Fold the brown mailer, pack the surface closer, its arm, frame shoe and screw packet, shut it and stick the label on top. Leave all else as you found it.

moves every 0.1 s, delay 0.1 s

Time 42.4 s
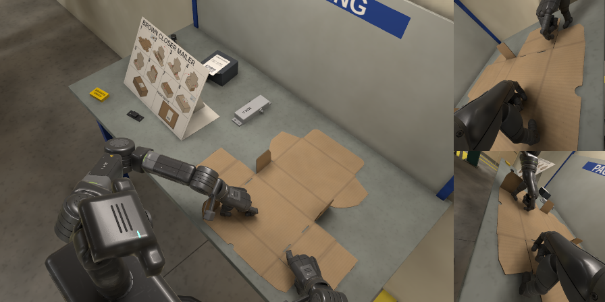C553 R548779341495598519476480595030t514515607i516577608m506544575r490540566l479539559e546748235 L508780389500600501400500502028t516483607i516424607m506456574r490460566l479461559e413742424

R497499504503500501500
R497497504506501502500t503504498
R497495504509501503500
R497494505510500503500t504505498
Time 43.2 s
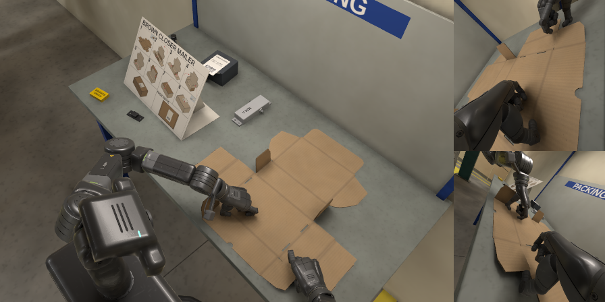C553 R547773342489590542478457587026t517519606i516577608m506544575r490540566l479539559e541749227 L508780390501600500400501502029t517483607i516422608m506456574r490460566l479461559e413742424

R495479506514501504500t499499500e491506494 Lt503501500
R494479507512500503500t498497501 Li499497502
R489482512t498496502
R483489520499500500500 Li499498502
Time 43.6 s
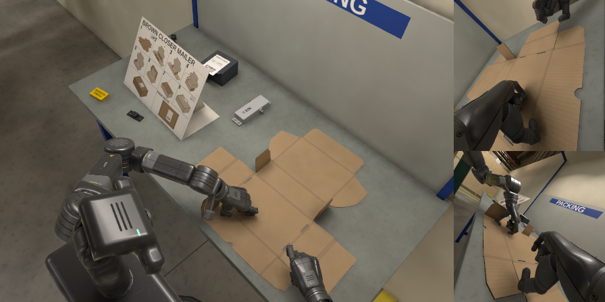C553 R544764345486580558480440578026t517519606i516577608m506544575r490540566l479539559e539751227 L508780390501600500400501502029t517483607i516422608m506456574r490460566l479461559e413742424

R478493525492500498500
R478494526488500497500t499500500 Lt502502501
R484495520489500497500
R492497510
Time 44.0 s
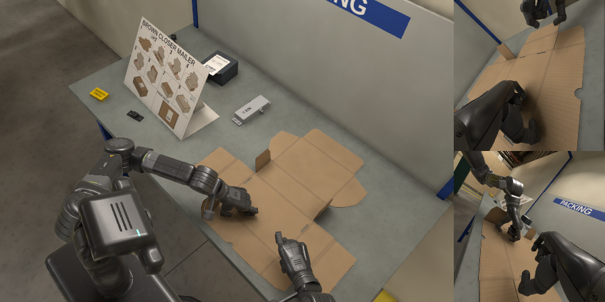C553 R535762354488587548479450584028t516517607i516577608m506544575r490540567l479539559e546751238 L508780390501600500400501502029t517483607i516422608m506456574r490460566l479461559e413742424

Lt502502500i499498501
hold
Li499499501
R499501503499500500500
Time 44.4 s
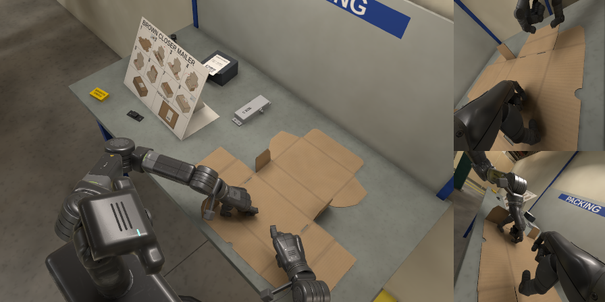C553 R534761355489588546478453585028t516517607i516577608m506544575r490540566l479539559e546751239 L508780390501600500400501502029t517483607i516422608m506456574r490460566l479461559e414742424

R489505514495500499500
R478511524491500498500 Lt501502500
R476518527492500498500
R479524523
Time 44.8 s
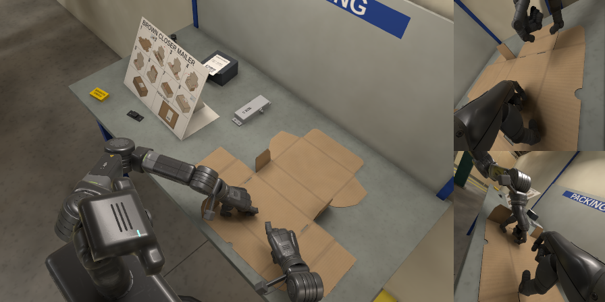C553 R528765362490592539477460589028t516517607i516577608m506544575r490540566l479539559e547756251 L508780390501600500400501502029t517483607i516422608m506456574r490460566l479461559e414742424

R486527515
R492525509
R497516504 Li499500501
R499502501499500499500
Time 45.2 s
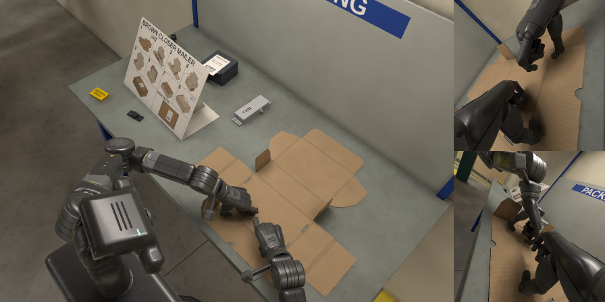C553 R523775367490592537477462590028t516517607i516577608m506544575r490540566l479539559e543761255 L508780390501600500400501502029t517483607i516422608m506456574r490460566l479461559e414742424

R502479497496501498500
R504459495493501498500 L499507500
R509450494491501498500 L504497506
R514454494490501498500 L511488514t500501500
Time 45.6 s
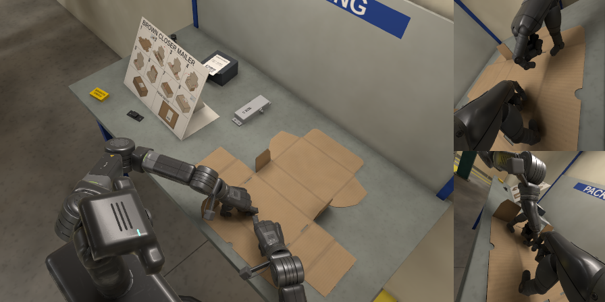C553 R524765366493595531477468592028t516517607i516577608m506544575r490540567l479539559e549755260 L509780390501600500400501502029t517484607i516423608m506456574r490460566l479461559e414741424

R528467496490503498500 L520487525
R541481498491504498500 L525493533t499499500i500501500
R549492496492504499500 L527500537i500501499
R550497492494503499500 L525502534
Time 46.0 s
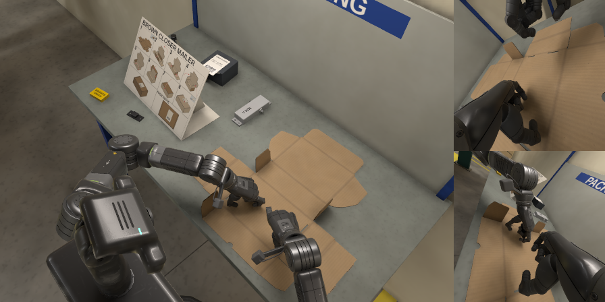C553 R537753364497598518481482596028t516517607i516577608m506544575r490540567l479539559e556745264 L517777401500600500400500502029t517484607i516423609m506456574r490460566l479461559e420739425

R548502487496500499500 L516505521
R547505482498498499500 L505508507e502499500
R545507479499496499500 L499510500e499501499
R546508478499496499500 L498510500
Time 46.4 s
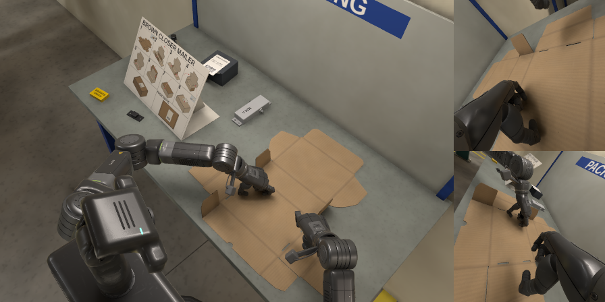C553 R558755358497599513480487597028t516517607i516577608m506544575r490540567l479539559e557741258 L523780408500600500400500502029t516483607i516423608m506456574r490460566l479461559e422738425

R545510479498496499500 L499509499
R545514480498496500500
R542521481498495500500 L499509500
R537529482498495499500
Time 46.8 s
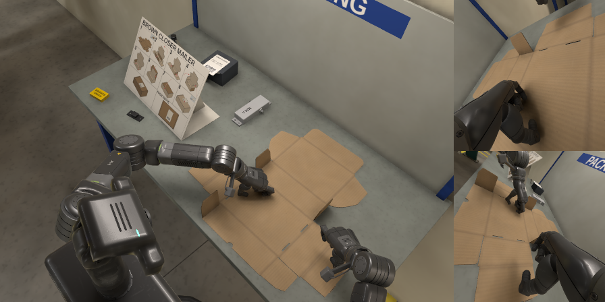C553 R576760349497599510474489596028t516517607i516577608m506544575r490540567l479539559e557739255 L523780408501600500400501502028t516483607i516423607m506456574r490460566l479461559e422738425

R531536484498495499500
R524538487497496499500
R513526492
R505510497499499499500
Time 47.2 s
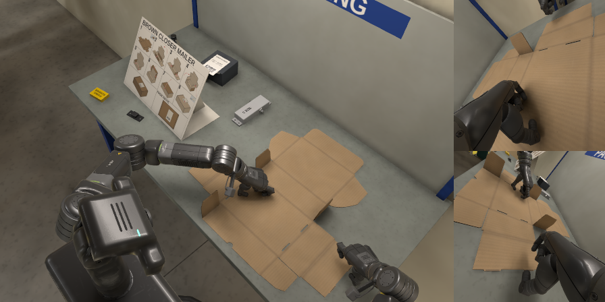C553 R588774342497600507468492594028t516517607i516577608m506544575r490540567l479539559e556742256 L523780408500600500400500502028t516483607i516423607m506456574r490460566l479461559e422738425

hold
hold
hold
hold
R496507505 L498510501i500499501
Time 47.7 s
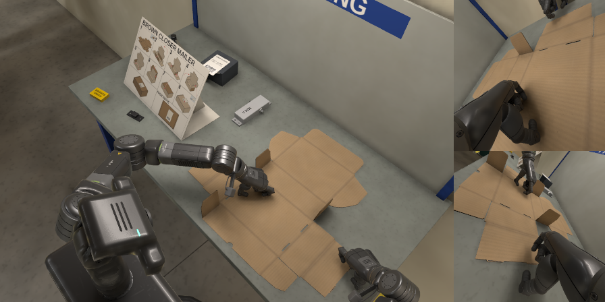C553 R588775342498600507467493594028t516517607i516577608m506544575r490540567l479539559e556742256 L523780408500600500400500502028t516483607i516423607m506456574r490460566l479461559e422738425

R493514509 L498511502
R492514510 L497512503
R494508508 L497513503t499500500
R493503508 L497513503
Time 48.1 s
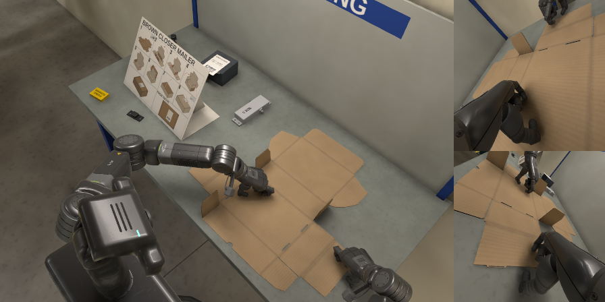C553 R586780345498600507467493594028t516517607i516577608m506544575r490540567l479539559e555744257 L523780409501600500400501502028t517483606i516423607m506456574r490460566l479461559e422738425

R492501510 Lt498501500
R494501508 Li499500501
R496501506501500501500
R497499505507500503500
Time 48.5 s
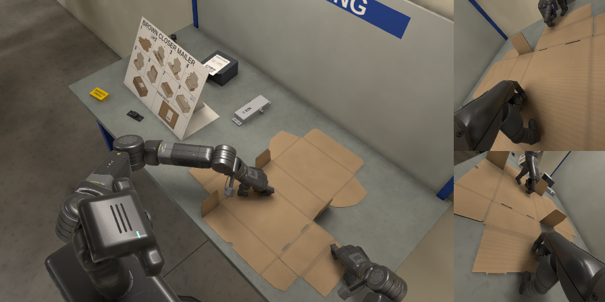C553 R584780346498600507468493594030t514515607i516577608m506544575r490540567l479539559e555745258 L523780408501600500400501502028t516483606i516423607m506456574r490460566l479461559e422738425

R498497504513500505500t502502499
R498498503511500504500
Rt503503498 Li499499502
hold
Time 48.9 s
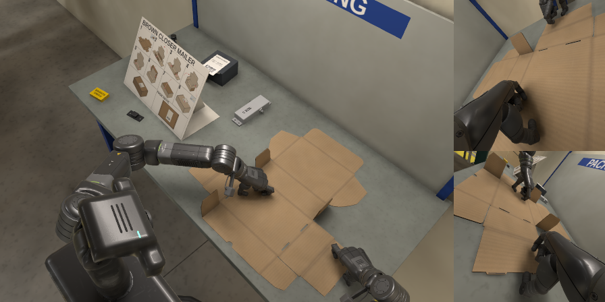C553 R584779346494598520468480593030t514515607i516577608m506544575r490540567l479539559e553747255 L523780409501600500400501502028t516483606i516423607m506456574r490460566l479461559e422738425

Rt504503498 Lt499502501
hold
Rt503503499 Lt500502501
R498499504502501501500
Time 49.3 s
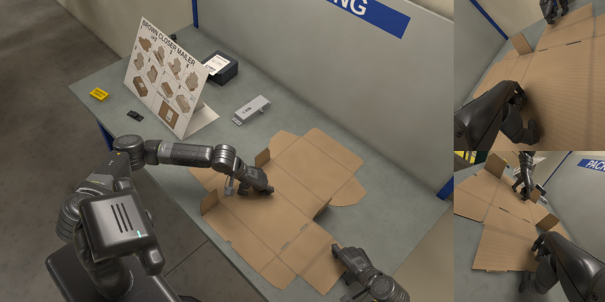C553 R584779347494598520468479592028t516517607i516577608m506544575r490540567l479539559e553747255 L523780409501600500400501502028t515483607i516424608m506456574r490460566l479461559e422738425

R498497504504501502500
R497497504505500502500 Lt501502500i499497501
R497496504505500502500
R497495504507500503500t502502498
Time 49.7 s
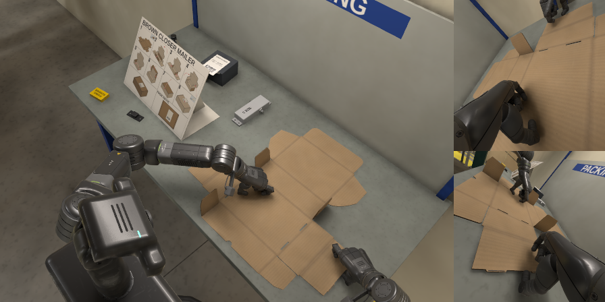C553 R584778347492596525469474591028t516517607i516577608m506544575r490540567l479539559e552748254 L523780409501600500400501502028t515483606i516424607m506456574r490460566l479461559e422738425

R497493504509500504500
R496489504513500505500 Lt502502501
R495484505516500506500 Li499496502
R494481506517500506500
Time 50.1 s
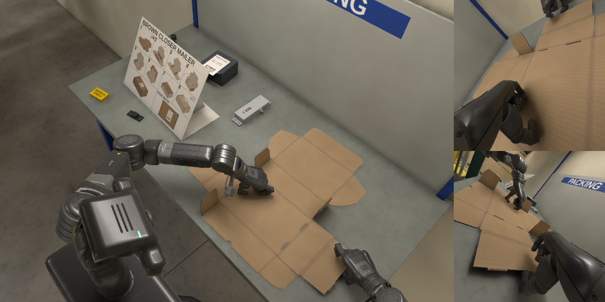C553 R584773347486590541471457585028t516517607i516577608m506544575r490540567l479539559e550751252 L523780409501600500400501502028t515483607i516424607m506456574r490460566l479461559e422738425

R493480507516501506500
R491479510513500505500t502502498
R490481511510500504500 Lt503502500
R492489509506500503500
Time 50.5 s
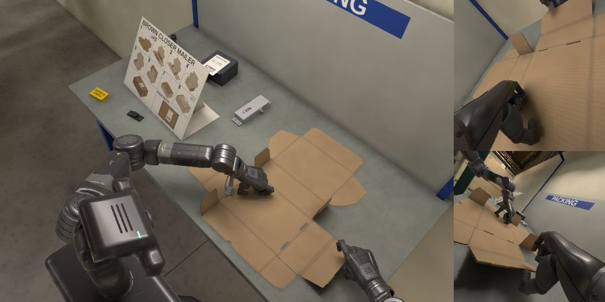C553 R581764349481580557474440576026t517519606i516577608m506544575r490540567l479539559e548754251 L523780409501600500400501502028t515483607i516424607m506456574r490460566l479461559e422738425

Rt501499500
Rt501498500 Li499496502
Rt501497501
Lt504502501
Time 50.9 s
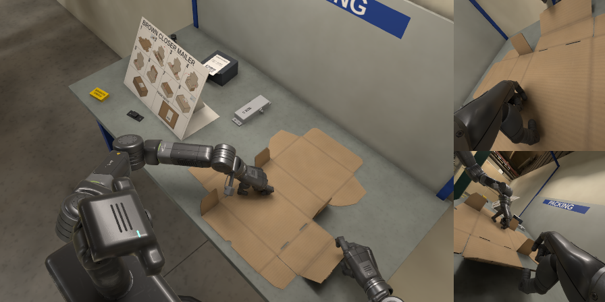C553 R581762350480579558475439575026t517519606i516577608m506544575r490540567l479539559e547755252 L523780409501600500400501502028t515483606i516424607m506456574r490460566l479461559e422738425

Rt500497501 Li499495502
Rt501497500
Rt501497500
Rt501498500 Lt504503500
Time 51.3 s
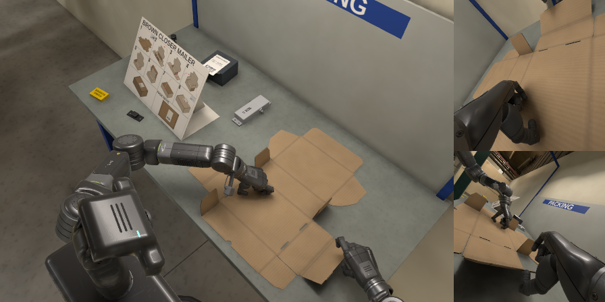C553 R581762350480579558475439575028t516517606i516577608m506544575r490540567l479539559e547755252 L523780409501600500400501502028t516483607i516423607m506456574r490460566l479461559e422738425

R494498507501500500500
R489491512503500501500e499502500
R492488509500500500500e503496498
R504490498491500498500
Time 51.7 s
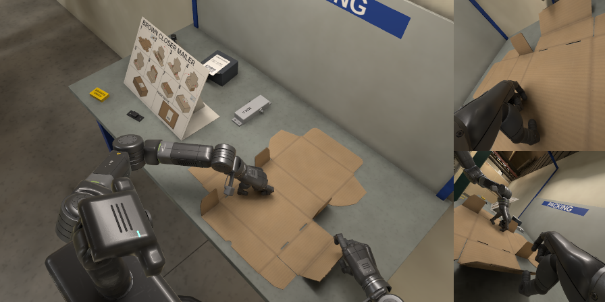C553 R578759352480578559474438574029t516516607i516577608m506544575r490540567l479539559e548754251 L523780410501600500400501502028t516483606i516423607m506456574r490460566l479461559e422739425

R506493487485501495500t501500500 L497506501
R494499480483502494500t499501500 L495494503500500501500
R476507479482503494500 L490486498
R463511479482503495500 L483485484t499500500i499500500
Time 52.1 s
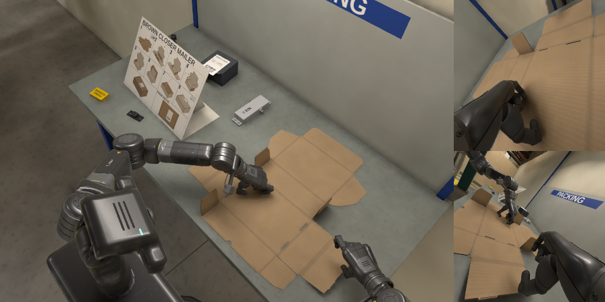C553 R576760345488591539473459587028t516517607i516577608m506544575r490540567l479539559e551746244 L521777410500600500400500503032t519485607i515419609m506456574r490460566l479461559e420737426

R455515482482503495500 L477491472t497499500i500503499
R453520488483503495500 L474497468i501504498
R454525497484503495500 L475501469t498499500
R456530505486503496500 L476505470
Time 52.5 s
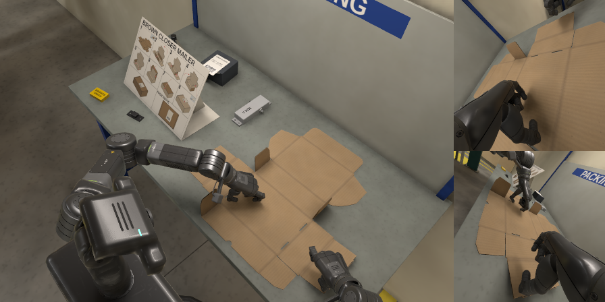C553 R558769339496599516475484595028t516517607i516577608m506544575r490540567l479539559e550743236 L512775398501600501400501502030t516484607i516423608m506456574r490460566l479461559e414738426

R466525507490502498500 L482509477
R482512505495501499500 L490512488
R495502501 L497513496
L499515499
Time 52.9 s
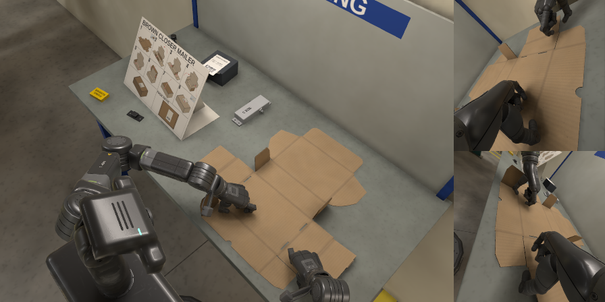C553 R549775340499600507477493597028t516517607i516577608m506544575r490540567l479539559e550745239 L507780392501600500400501502029t516483607i516423607m506456574r490460566l479461559e411741425

L500513500
Le499501500
hold
hold
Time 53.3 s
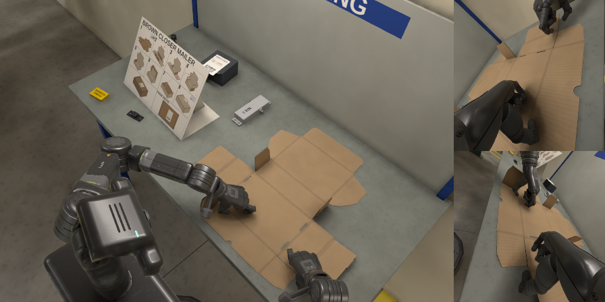C553 R549775340499600507477493597028t516517607i516577608m506544575r490540567l479539559e550745239 L507780391501600501400501502028t515483606i516423607m506456574r490460566l479461559e411740425

R502500502
Lt502501500i500500501
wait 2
R502501502 Li499501502
Lt502501501
hold
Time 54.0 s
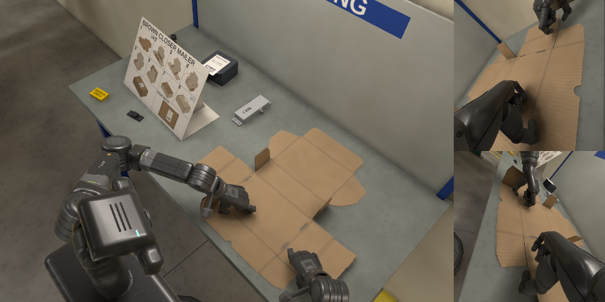C553 R549775340499600507477493597028t516517607i516577608m506544575r490540567l479539559e550746240 L507780391501600501400501503028t515483606i516423607m506456574r490460566l479461559e411740425

hold
L500513501499500501500i499500501
R501501501
R501508502
R500514503 Lt503501500i500499501
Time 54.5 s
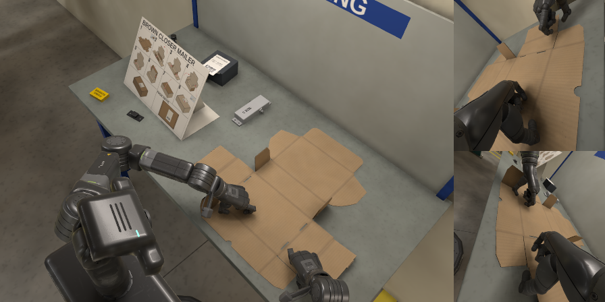C553 R549776340499600507477493597028t516517607i516577608m506544575r490540567l479539559e550746240 L507780391501600500400501503028t515483607i516424607m506456574r490460566l479461559e412740425

R498513504
R496508506 Li499499501
R494504509
R493502510
